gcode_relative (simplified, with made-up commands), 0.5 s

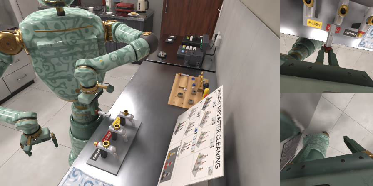R 327 -250 822, 0 0 -100, 0 -100 0, 110. L 402 26 1045, -1 1 -100, 71 -71 -2, 14. Base. Camera 959 -31 1561, -71 35 -61, 43 90 2

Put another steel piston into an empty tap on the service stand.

T2 G91 G1 X3.8 Y-14.1 Z-51.9 A0.0 B0.0 C0.0 S8.1
